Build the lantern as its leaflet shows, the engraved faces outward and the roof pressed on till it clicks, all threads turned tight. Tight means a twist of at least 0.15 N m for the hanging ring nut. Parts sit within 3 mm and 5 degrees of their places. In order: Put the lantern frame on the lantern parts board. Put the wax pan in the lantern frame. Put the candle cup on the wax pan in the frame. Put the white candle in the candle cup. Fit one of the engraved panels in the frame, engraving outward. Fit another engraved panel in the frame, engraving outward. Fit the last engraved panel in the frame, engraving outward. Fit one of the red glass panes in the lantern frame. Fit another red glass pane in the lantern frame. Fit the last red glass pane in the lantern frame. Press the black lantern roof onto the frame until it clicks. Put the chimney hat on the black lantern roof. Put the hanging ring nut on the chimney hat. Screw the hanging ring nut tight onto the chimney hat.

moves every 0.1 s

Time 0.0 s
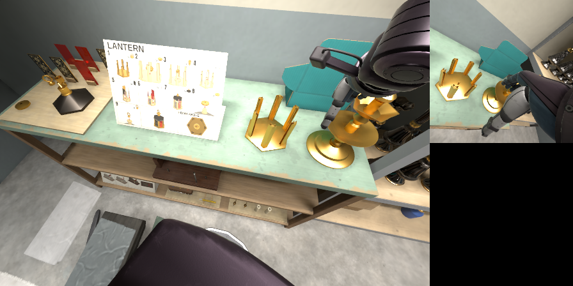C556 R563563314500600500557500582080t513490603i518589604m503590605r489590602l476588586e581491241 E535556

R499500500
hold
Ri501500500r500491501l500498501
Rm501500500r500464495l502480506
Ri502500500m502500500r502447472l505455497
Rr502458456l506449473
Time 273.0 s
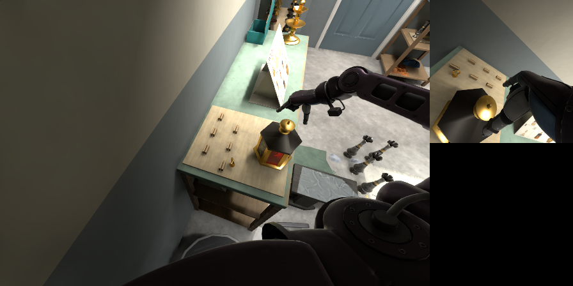C556 R569611354500600502418499557060t512489603i513588604m506537562r492534555l482532550e609552280 E482556

R492502496499497499500t500504501i500497501
R483505492498494498500t500517501i500488501
R472508487497491499500t500516501i500488501
R464510484497489500500t500513500i500490499
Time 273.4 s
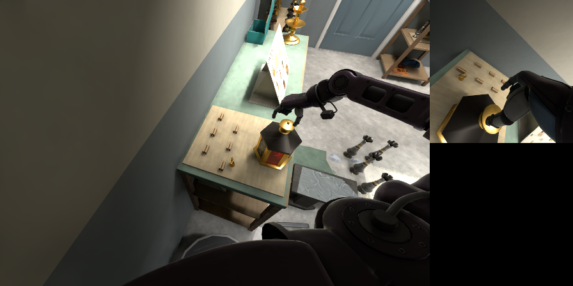C556 R561614350501600499413501549039t513504604i513575606m506537562r492534555l482532550e608553282 E482556

R458513482498486502500t500512500i500490500
R453518481500484503500t500514500i500489500
R454527482502482503500t500513500i500488500
R457535484503482503500t500509500i500488500
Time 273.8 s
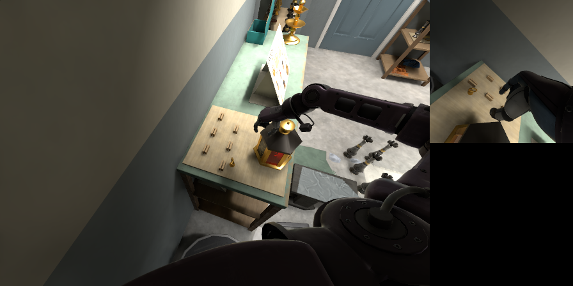C556 R543623343498600500404498528017t513519605i513562606m506537562r492534555l482532550e605558288 E482556

R461542488503482501500t500501499i500496499
R466545491502482499500t501506498i501491498m500500498r500500498l500501499e478526523
R468547492500482497500t500499500i500498500m499500500r499500500l500501500
R470546494499482497500t500504500i500494500r500500499
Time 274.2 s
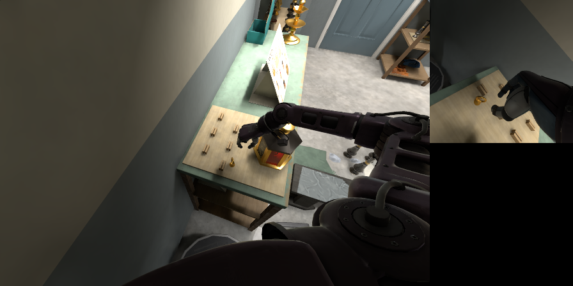C556 R530641339499600500400499502011t513522604i513555605m505537561r491534555l482533549e596569297 E482556

R474542495498484498500t501507499i501492498m500500498r500500498l500500498
R479535497499487499500t500500501i500499500m500500501r500500501l500499500
R485525498501491500500t499498501i499505501
R490516499502494501500l500500501
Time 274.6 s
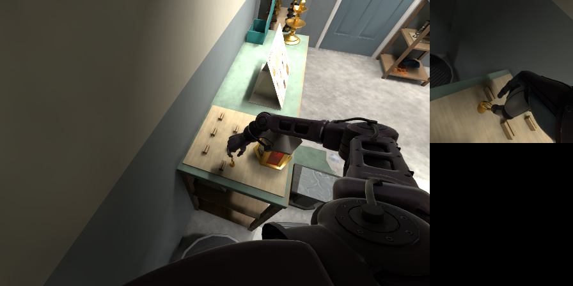C556 R522655338500600499401500486009t513524604i513554605m505537562r492534555l482532549e586579302 E482556

R495508499l500500501
R498502499500499500500
hold
hold
hold
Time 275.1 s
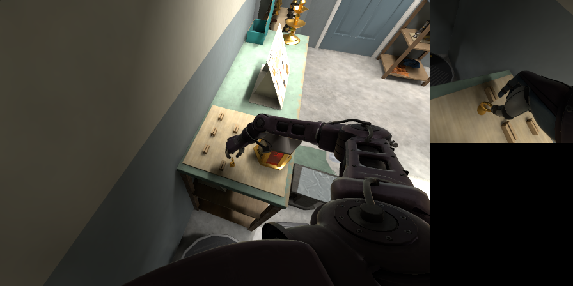C556 R521656338500600500401500484010t512523605i513555605m505537563r491534556l482532550e584581303 E482556

R500505500501499500500
R500512501
R500518501
R500520500t500506500i500495500
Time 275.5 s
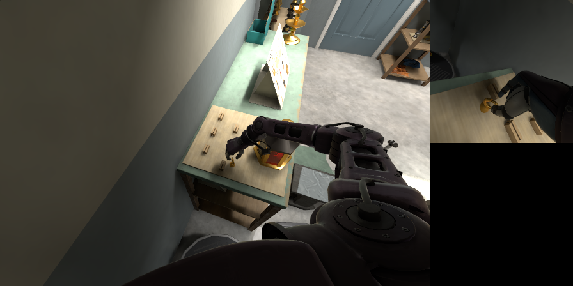C556 R522661339499600500401500483010t512523605i513555605m505537563r491534556l482532550e582584303 E482556

R499517499
R499512499t500506500i500495500
R499506499t500505500i500495500
Rt500505500i500495500
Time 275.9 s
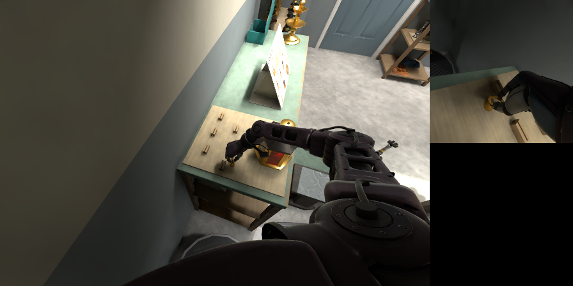C556 R522666339500600500401500483000t512531605i513549606m505537563r491534556l482532550e580587303 E482556

Rt500505500i501494500
Rt500505500i501494500
Rt501504499i501496499
Rt501507498i501493498m500500498r500500498l501501498
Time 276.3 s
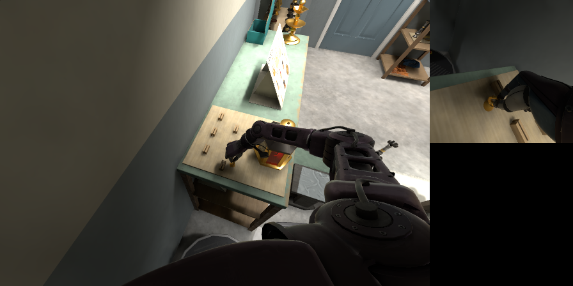C556 R522666339500600500401500483000t513533605i514543606m505537562r491534556l482533550e580587302 E482556

Rm500500497l501500498
R500496499r500500497l501500498
R500489500i501495498m500500497l500500498
R504481501500500499500r500500498e509485502
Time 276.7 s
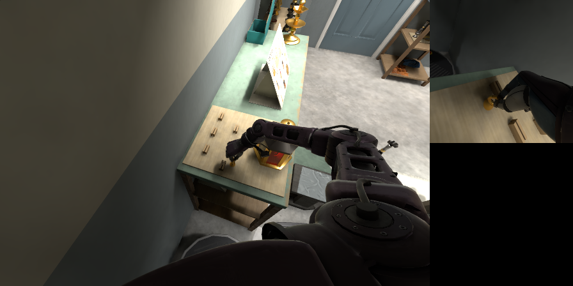C556 R522663339500600500401500483000t513534605i514543606m505537559r492534553l482533547e581586302 E482556

R510474502500502498500r500501498l500501499
R517467503499503496500
R522462505499504495500
R524458507499505495500
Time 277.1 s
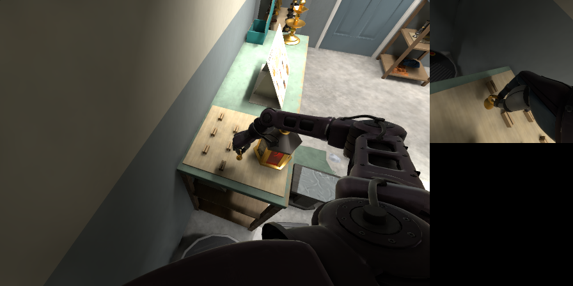C556 R530650341505600500401505487000t513535605i514544605m505537558r492535551l482534546e587577302 E482556

R525455509499505495500
R524454510500504496500
R522453511500504497500
R521454511500504499500
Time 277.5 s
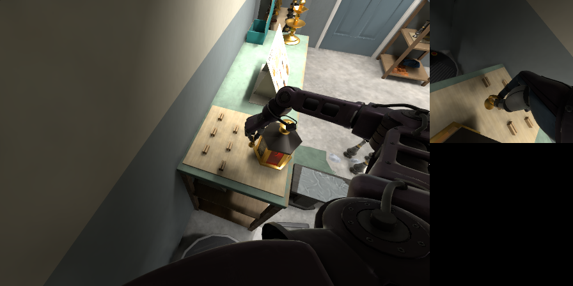C556 R540631345510599499401510494000t513535605i514544605m505537558r492535551l482534546e595567299 E482556

R522453513500503500500m500500499
R524455513501504500500
R526457513502505500500
R531463512502506501500
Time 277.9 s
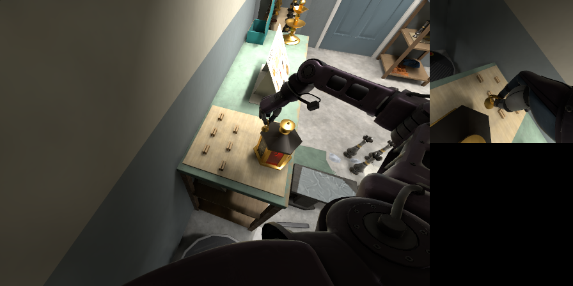C556 R550613351509600501400509500000t513535605i514544605m505537557r492535551l482534546e599560296 E482556

R537470510502506501500
R538480506502506502500
R535489503501505504500
R528495500500503506500
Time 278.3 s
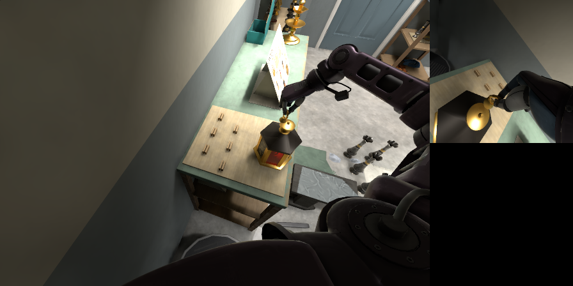C556 R565606354505600502400504508000t513535605i514544605m505537557r492535551l482534546e603556291 E482556

R520498499499501506500
R512500498499500504500
hold
hold
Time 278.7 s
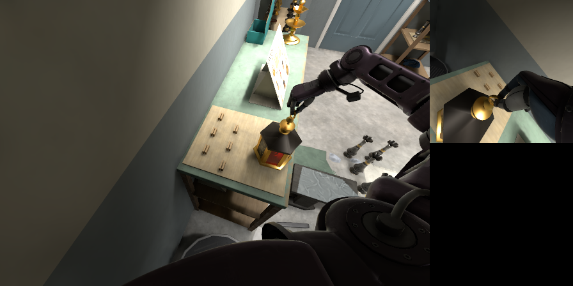C556 R569606353500600501400499508000t513535605i514544605m505537557r492535551l482534546e604556289 E482556

hold
hold
hold
hold
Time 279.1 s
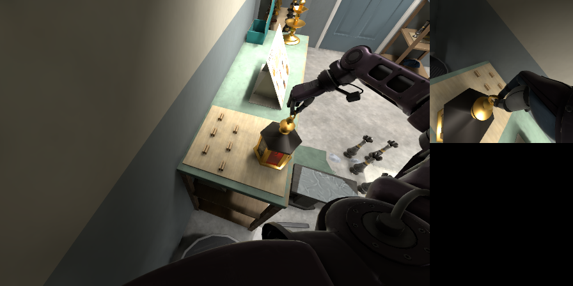C556 R569606353500600501400500508000t513535605i514544605m505537557r492535551l482534546e604556289 E482556

R499501499501500499500
R499501499502500499500
R499501499502500499500
R499501499502500499500
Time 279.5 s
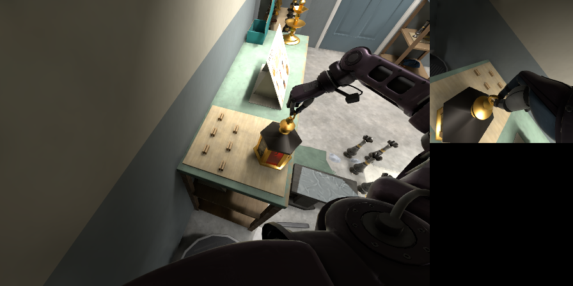C556 R569607353501600503400501508000t513535605i514544605m505537557r492535551l482534546e605555289 E482556

R499501499502500499500
R499501500502500499500
R499501500502500499500
hold
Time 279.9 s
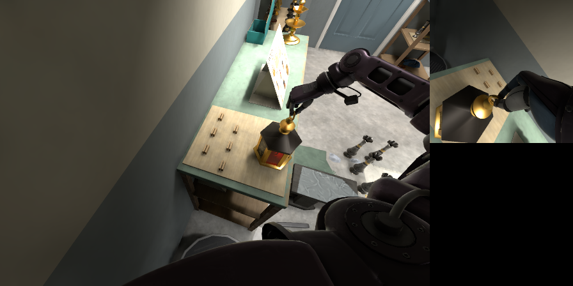C556 R569608353502600506400502508000t513535605i514544605m505537557r492535551l482534546e605555288 E482556

R499501499502500499500
R499501499
R499502499502500499500
R499504499
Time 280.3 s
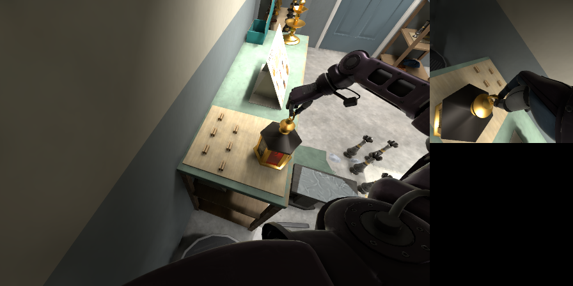C556 R569609354503600508400503508000t513535605i514544605m505537557r492535551l482534546e605555287 E482556

R499505499
R499505499
R499505499
hold
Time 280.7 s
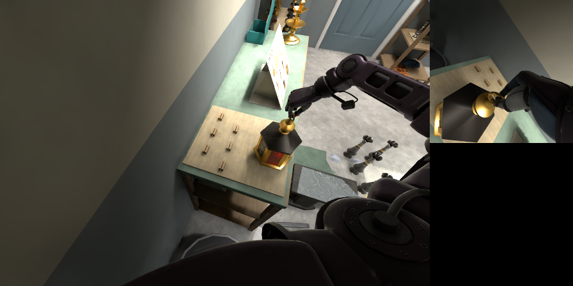C556 R569611353503600508400503508000t513535605i514543605m505537557r492535551l482534546e605555287 E482556

R499501500
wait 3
Rt500505499i500497499m500500501
Rt500494501i499509502m500499509r500500502
Rt500476502i499523503m499507530r500498521l502496511
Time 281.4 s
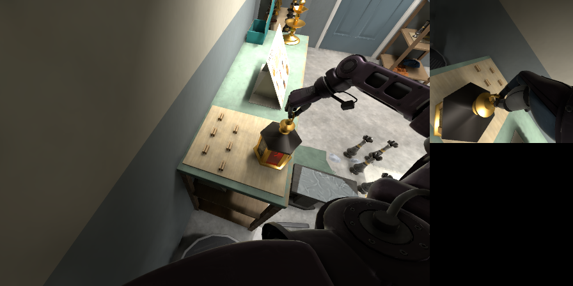C556 R569611354503600508400503508000t512534605i514546606m505536560r492535551l482534547e605556287 E482556

Rt499468501i500536500m498530544r497519546l501503532
Rt501466499i504532498m499549536r497546547l496530542
Rt501475496r497552527l492557526
Rt501485497i503513497r501534506l495546508
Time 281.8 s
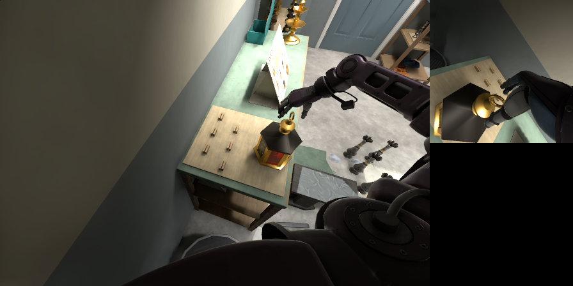C556 R569611354503600508400503508071t513497605i516582606m504578606r489572604l481561591e605556288 E482556

Rt500493498m500512499r501514498l497523496
Rr501508498l500507497
R497499499499501500500t499505501i500495501m500496500r500498499l500496502
R495500499497502501500t500505501i500493501m500494500l499497502
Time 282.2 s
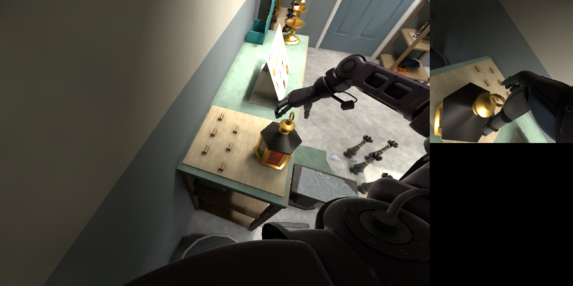C556 R569611354503600508400503509080t513491604i517587605m504587605r490587602l477583588e605556288 E482556

R493501498496502502500t500505502i500497501m500498500r500494500l500498501
R491501497496502502500t500517503i500494501m500496500r500495500l500499500
R488500497496502502500t500504500i501502499m500495500
R485499497497503501500t500499499
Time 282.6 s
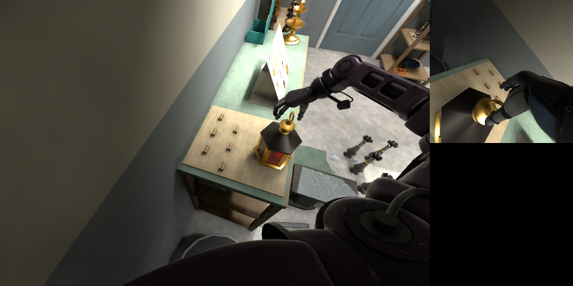C556 R566612353501600502401500511063t513504607i517578607m504581605r490580602l477578590e604557289 E482556

R484499497498503501500t500495498i500502498
R485499495t500499499i500499499
R485499496500502500500e501496499
R485499499500503500500t500515501i500493501m500494500r500495500l499500500
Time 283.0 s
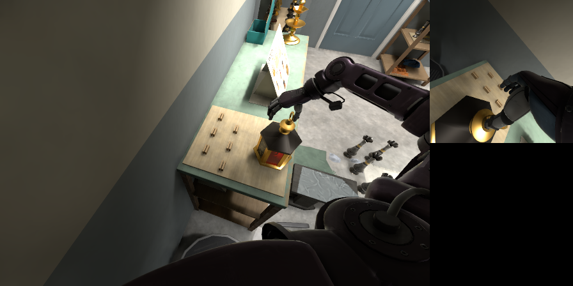C556 R560611351500600500401500515068t512498604i518579605m504579605r490579602l478577591e604556289 E482556

R486499505t502529499i500487501m500491499l499499501
R488500511500502500500t501501500i500501500m500502500r500501500l499503499
R494500515500503500500t499490499
R501500515i500507499
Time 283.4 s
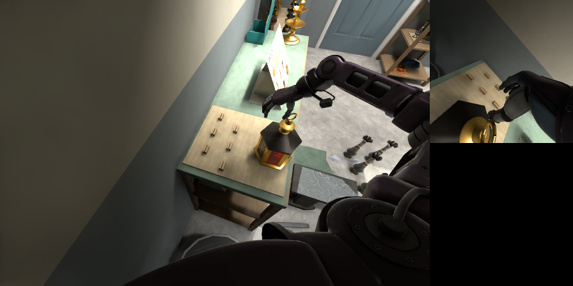C556 R556611355500600500402500518054t515510605i518576606m504577605r490578602l476579590e602557293 E482556

R509500512500502500500t498488499
R514500508500502500500t499490499
R514499502500503500500t500498500
R512499496t500501500
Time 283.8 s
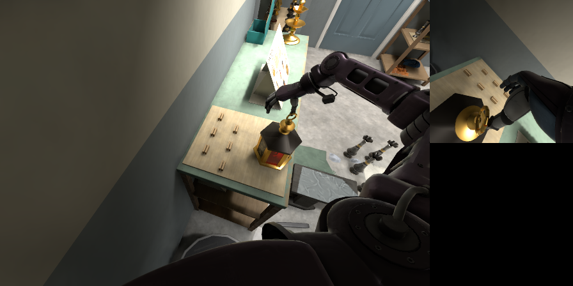C556 R560612359499600499402500522068t512498605i518578605m504579605r490579602l476579590e601558294 E482556

R509499490501502499500
R506500486501503499500
R500500485500503500500
R494499486500502500500t503499500
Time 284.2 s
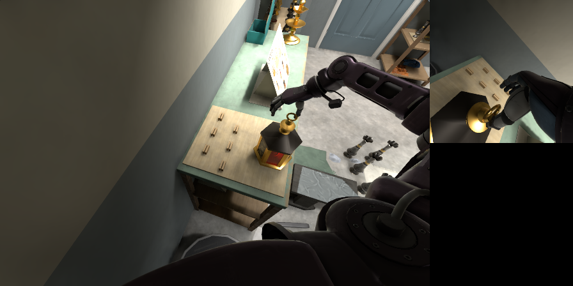C556 R563612355500600500403500525066t510500605i518578605m504579605r490579602l476579590e604556289 E482556

R489499490500502500500
R485499495500503500500t504500500
R484499501t504501500
R485499507500503500500t504503500
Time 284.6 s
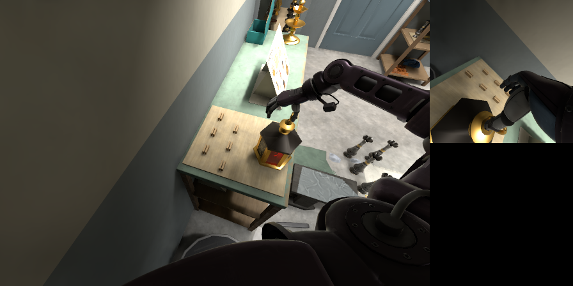C556 R559612353500600500404500528069t512497604i518578605m504579605r490579602l476579590e605556288 E482556

R490499512
R496500515500502500500t501505501
R502500515500502500500
R508500513500503500500t496504501
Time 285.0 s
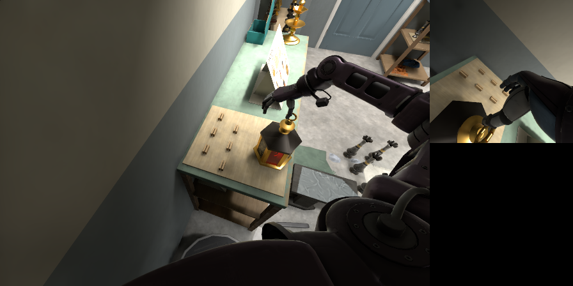C556 R557611358500600500405500531065t518501605i518578605m504579605r490579602l476579590e602558293 E482556

R513500507t494501500
R516500501500502500500t493499500
R515501495501502500500t494497499
R512500489501502500500t497495499
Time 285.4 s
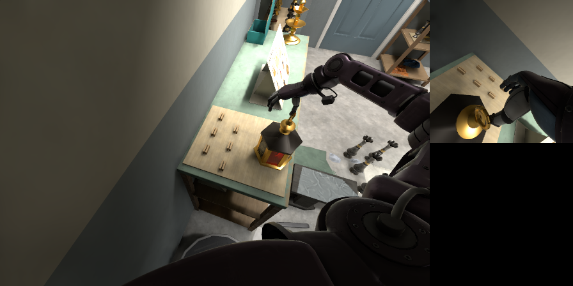C556 R562611359500600500406500534061t510505605i518578605m504579605r490579602l476579590e603557291 E482556

R505500484500502500500t500494499
R498499483500503500500t502494499
R492499487500503500500
R488499491500503500500t504496500
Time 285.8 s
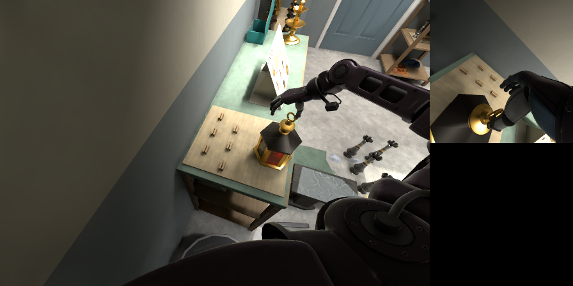C556 R563611354500600500407500538067t508499604i518578605m504579605r490579602l476579590e606555286 E482556

R485500497t505498500
R484500503500502500500t506500501
R487499509500502500500t505502501
R491499513500503500500t504504501
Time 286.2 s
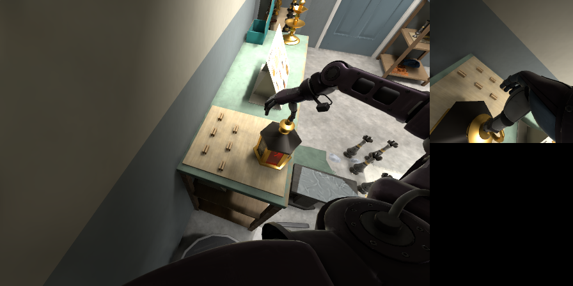C556 R557612355500600500408500540072t514494604i518578605m504579605r490579602l476579590e605556288 E482556

R498499515500503500500t502506501
R504499515500502500500t499507501
R510500511500502500500t496506501
R514500507501502500500t494505500
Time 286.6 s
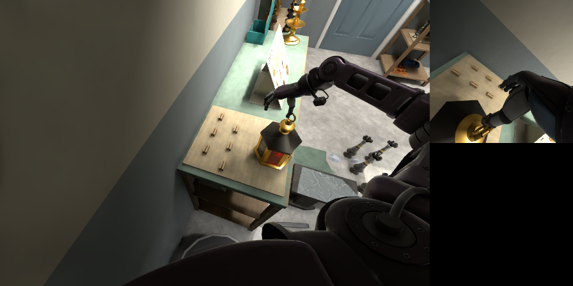C556 R559611361499600500410500544064t519502605i518578605m504579605r490579602l476579590e603558292 E482556

R516501500501502499500t493501500
R515501493500502499500t493498499
R511501487500502500500t495495499
R504500484500503500500t499494499
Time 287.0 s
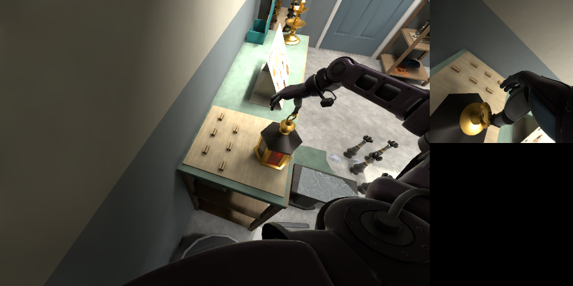C556 R564611360500600500411500546060t510506605i518578605m504579605r490579602l476579590e605556288 E482556

R496499484500503500500t501494500
R490499487t503494500
R486499492500502500500t504495500
R484499499500503500500t506498500
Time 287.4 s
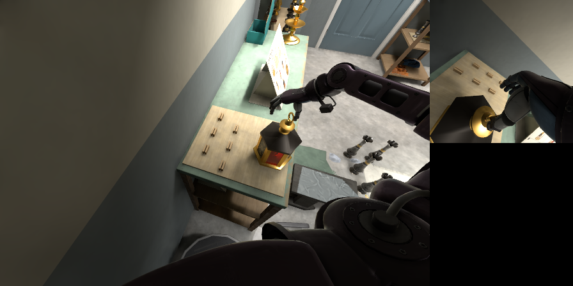C556 R561612355500600500413500549069t508497604i518578605m504579605r490579602l476579590e607554285 E482556

R485499505
R489499511500502500500t505503501
R494499514500503500500t504504501
R500500515t502505501
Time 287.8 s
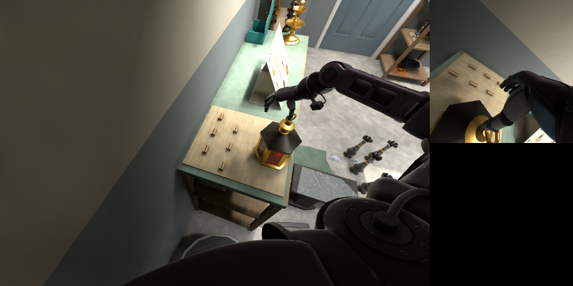C556 R558611357500600500415500552071t515495604i518578605m504579605r490579602l476579590e604556289 E482556

R506500513500502500500t499506501
R511500510501502500500t496506501e499497503
R512500506501502500500t494505500
Rt493501500
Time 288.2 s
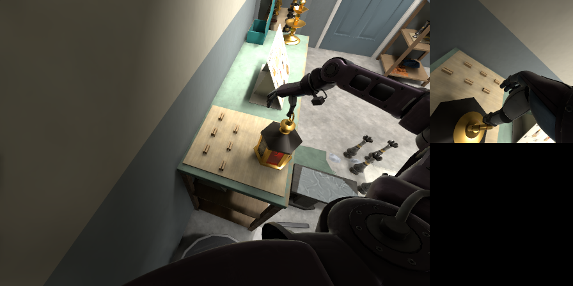C556 R561611362500600500417500555062t517504605i518578605m504579605r490579602l476579590e604556290 E482556

Rt494498499
Rt495496499
Rt497495499
Rt498494499
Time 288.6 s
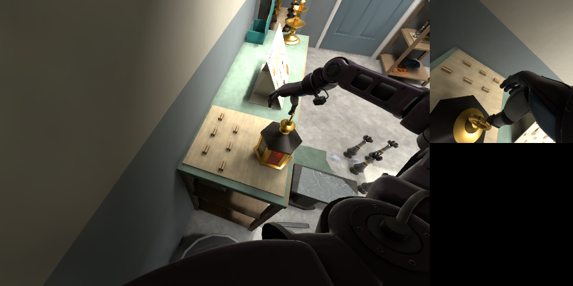C556 R562611362500600500417500555062t511504605i518578605m504579605r490579602l476579590e604556290 E482556

hold
Rt500494499
hold
Rt501495500
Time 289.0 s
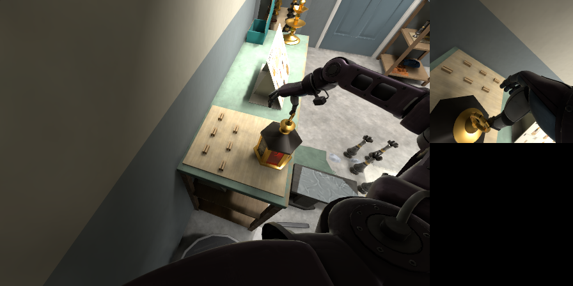C556 R562611362500600500417500555065t510501604i518578605m504579605r490579602l476579590e604556290 E482556

Rt502495500
hold
Rt503496500
hold
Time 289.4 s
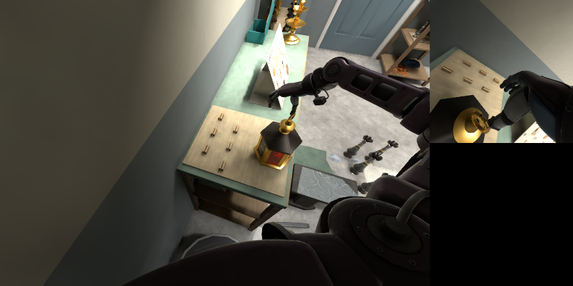C556 R562611362500600500417500555067t510499604i518578605m504579605r490579602l476579590e604556290 E482556

Rt503497500
Rt504498499
hold
Rt504498499
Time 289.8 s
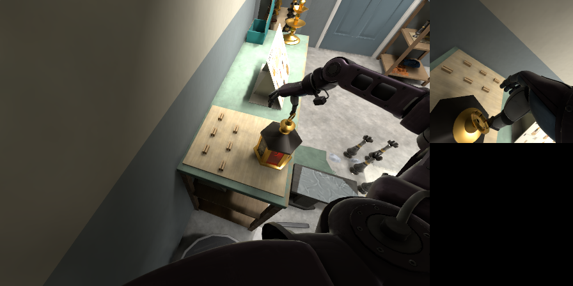C556 R562611362500600500417500555067t512499604i518578605m504579605r490579602l476579590e604556290 E482556

R500499498t503498500
R502499497t503498500
R504499496
R505499495
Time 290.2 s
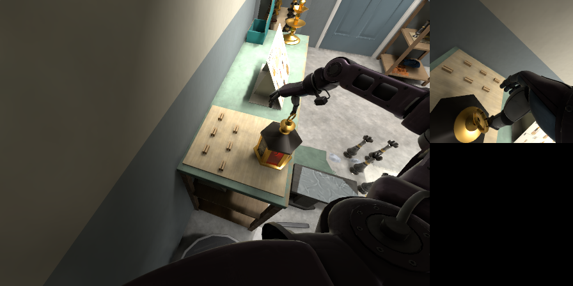C556 R563611362500600500417500555066t513500604i518578605m504579605r490579602l476579590e604555289 E482556

R504499494
R503499494
R503499493
R502499493
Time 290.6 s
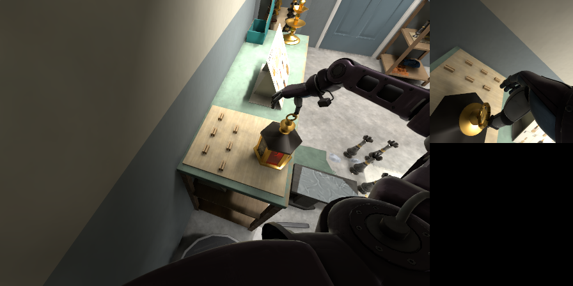C556 R564611360500600500417500555066t513500604i518578605m504579605r490579602l476579590e605555287 E482556

R501499493
R499500493
R498500493t501497500
R497499493
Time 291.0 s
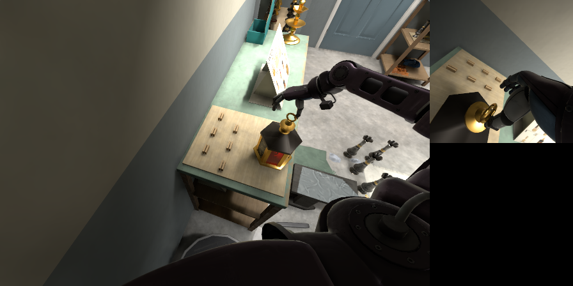C556 R565611358500600500417500555067t513499604i518578605m504579605r490579602l476579590e606554286 E482556

R497499493
R496499494t502500500
R495499494t502501500
R494499495t502502500
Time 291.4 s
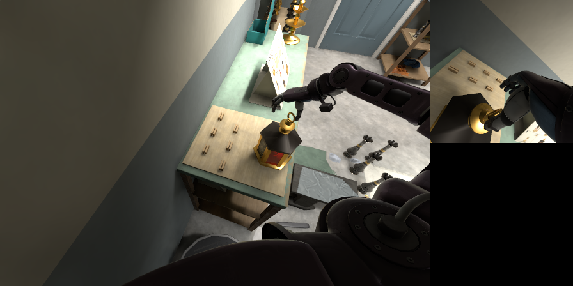C556 R564611356500600500417500555069t512497604i518578605m504579605r490579602l476579590e607553284 E482556

R494499496t502503500
R494500497
R493500498t502504501
R492499499
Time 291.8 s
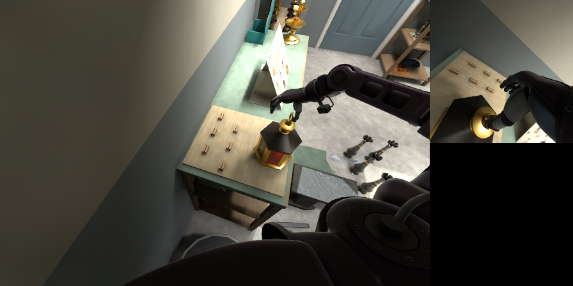C556 R562611355500600500417500555068t512498604i518578605m504579605r490579602l476579590e607553284 E482556

R492499500
R493499501t502504501
R494499501
hold
